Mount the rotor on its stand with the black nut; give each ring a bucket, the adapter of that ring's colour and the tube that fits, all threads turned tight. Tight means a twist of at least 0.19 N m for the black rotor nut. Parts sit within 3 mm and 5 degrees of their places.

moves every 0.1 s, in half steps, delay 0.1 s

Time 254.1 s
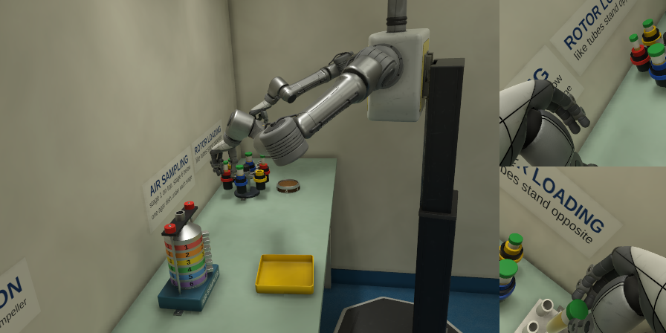C520 R502629749500600501401499516021t516532634i526569635m507568635r489546561e613561766 L469633617500600500574500433049t513482634i525417635m507416636r489457571e517577515

R496464387498496501500t501516495e460500486
R497464389500496500500t501516495e456502483
R498466386499496498500t501516495e449506478
R498466386499496498500t501516496e445504476
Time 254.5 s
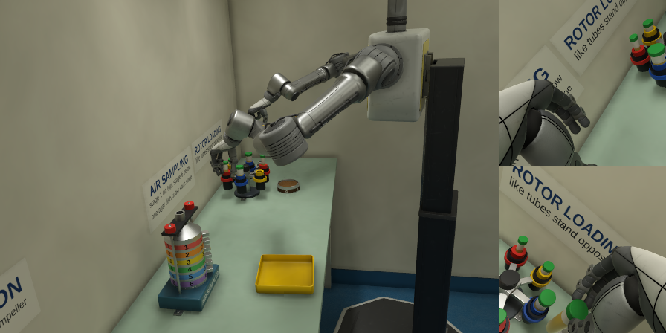C520 R501622726500600500401500513021t516532634i526569635m507568635r489547560e606561763 L469633617500600500574500433049t513482634i525417635m507416636r489457571e517577516

R496468387498496501500t501516496e442506471
R497474389500496500500t501516495m499493498
R498498391500496500500t501517495
R499530400499496498500t501517495
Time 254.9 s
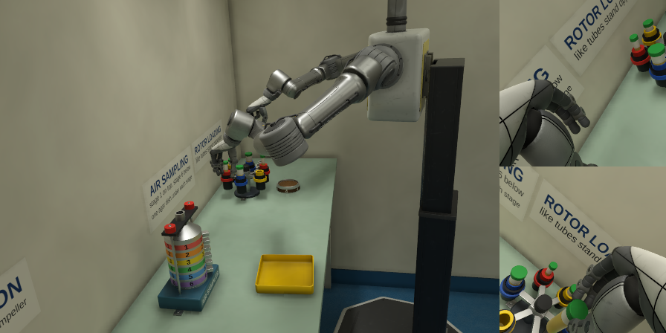C520 R500616703500600500401500511021t515532634i526569635m507568635r489547560e595563757 L469633617500600501574500433049t513482634i525417635m507416636r489457571e517577515

R501558428500496500500t501516495
R502572458498496501500t501516495e486550471
R505564484498498501500t501516495
R504544495t500516495
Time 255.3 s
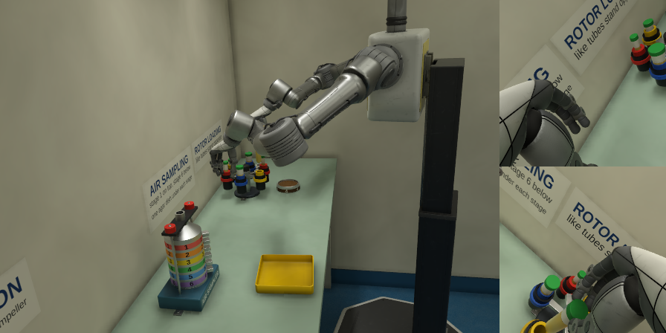C520 R499626687500600500400500508020t516532634i526569635m506568635r489547560e587572749 L469633617500600501574500433049t513482634i525417635m507416636r489457571e517577516

R504522503t500516495
Rt500516495
Rt500516495
Rt500516495
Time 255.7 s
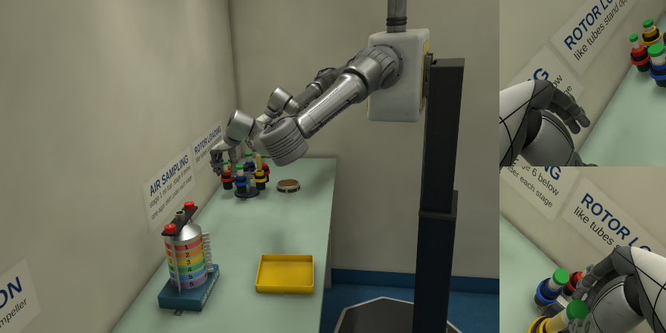C520 R499632686500600500400500508020t516532634i526569635m506568635r489547560e588576748 L469633617500600501574500433049t513482634i525417635m507416636r489457571e517577515

Rt500516495
R502500503t500516495
R501502506t500516495
Rt500516495
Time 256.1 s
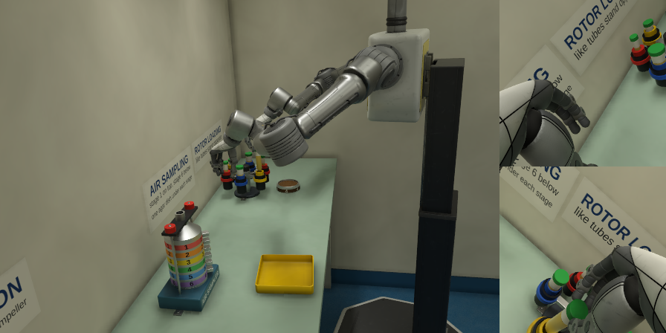C520 R499632686500600500400500508020t516532634i526569635m506568635r489547560e588576748 L469633617500600501574500433049t513482634i525417635m507416636r489457571e517577515

R502504503t500516495
R503510501t500516495
R504516500t500516495
R503524498t500516495
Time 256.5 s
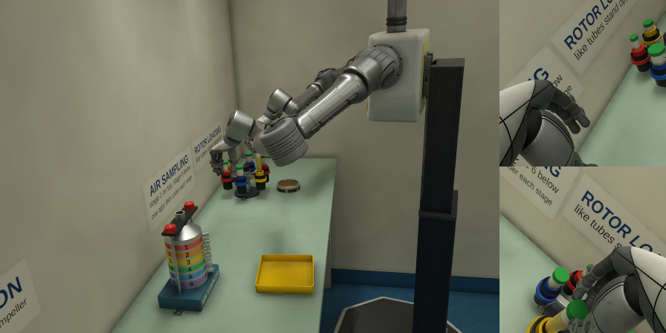C520 R499634687500600500400500508020t516532634i526569635m506568635r489547560e588577748 L469633617500600501574500433049t513482634i525417635m507416636r489457571e517577515

R502532499t500516495
R502540499t500516495
R504544500t500516495
R504546500501500502500t500516495i498490497e502522487
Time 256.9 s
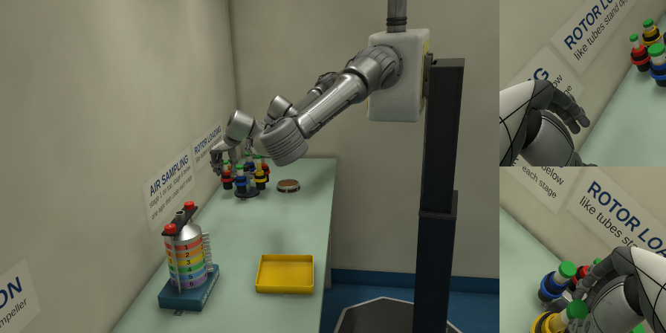C520 R499642686500600500400500508020t516532634i526569635m506568635r489547560e589581746 L469633617500600501574500433049t513482634i525417635m507416636r489457571e517577515

R503544498t500516495
R504540500t500516495
R504530500t499516495m501494497
R503516501t499516495
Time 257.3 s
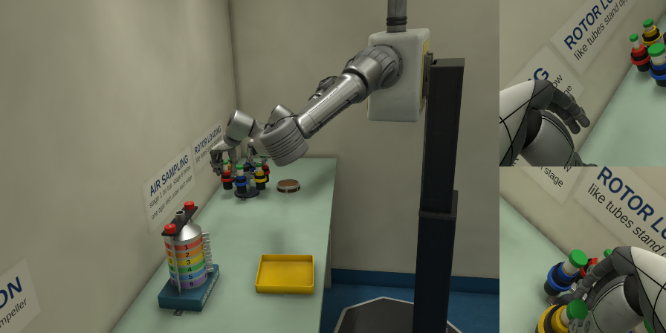C520 R499651686500600500400500508020t516532634i526569635m506567635r489547560e590586744 L469633617500600501574500433049t513482634i525417635m507416636r489457571e517577515

Rt499516495
Rt499516495m500494498
Rt499516495
Rt499512496i498493498m500495498
Rt500504499i499498499m500498499
R503498501t500499500i500501500m500501500
R504496500
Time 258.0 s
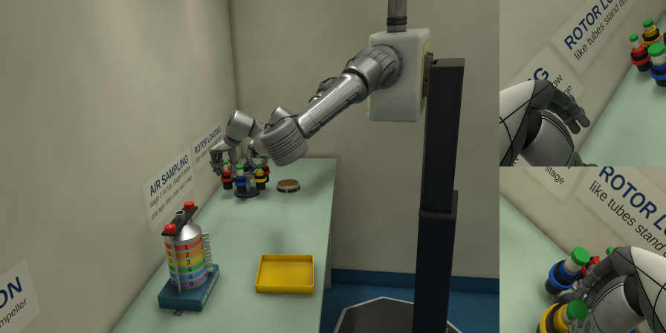C520 R499652686500600500400500508021t515531633i526569635m507568635r489547560e591587743 L469633617500600501574500433049t513482634i525417635m507416636r489457571e517577516

R504490500i500501500m500501500
R504478500t500499500i500501500m500501500
R507462496t500497500i500503500m500503500
R527450483t499493500i500507500m500509500r500499503
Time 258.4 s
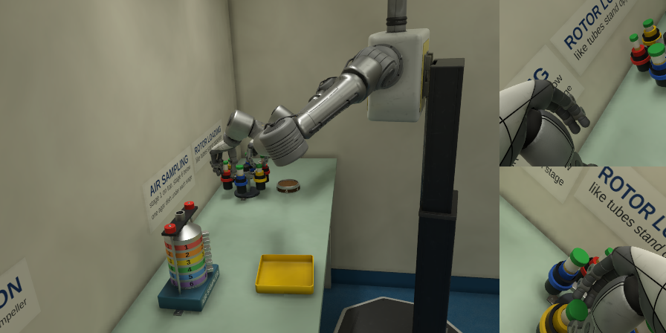C520 R499650686500600500400500508025t515530634i526571635m507570635r489547560e591587744 L469633617500600501574500433049t513482634i525417635m507416636r489457571e517577515

R549444468t498491500i500510500m500511500r500497507e500480512
R566442454t499492500i499509500m500510500r500497507
R574444447r500498507
R572452448
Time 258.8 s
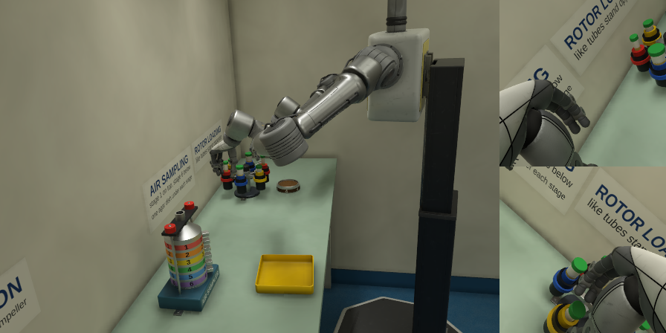C520 R507640680499600500400499508044t514521634i526581635m507580635r489544566e591583746 L469633617500600501574500433049t513482634i525417635m507416636r489457571e517577515

R562460456r500500503e494498497
R548472466r500500502
R531480478
R517490490
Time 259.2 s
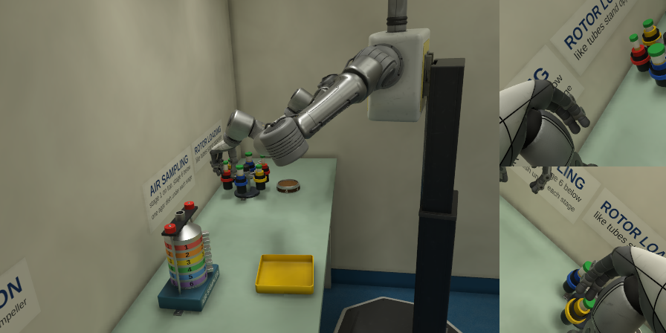C520 R520631671499600500400499508048t513519634i525583635m507583635r489544571e591584746 L469633617500600501574500433049t513482634i525417635m507416636r489457571e517577516

hold
R504498500
hold
hold
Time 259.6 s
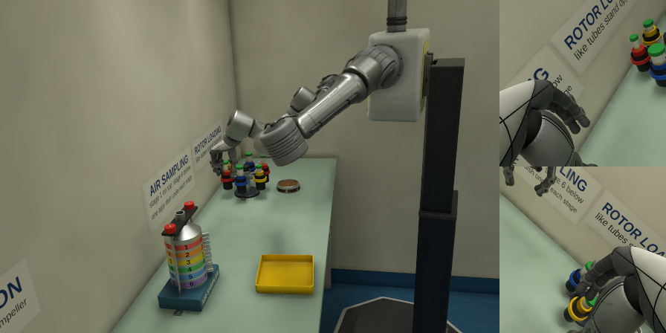C520 R522630669500600500400500508048t513519634i525583635m507583635r489543571e591584746 L469633617500600501574500433049t513482634i525417635m507416636r489457571e517577516

hold
hold
hold
hold
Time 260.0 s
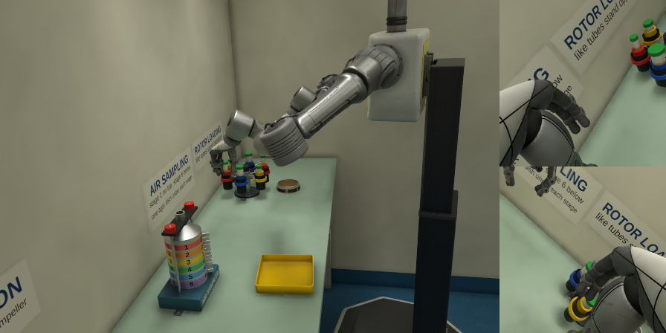C520 R522630669500600500400500508048t513519634i525583635m507583635r489543571e591584746 L469633617500600501574500433049t513482634i525417635m507416636r489457571e517577516

hold
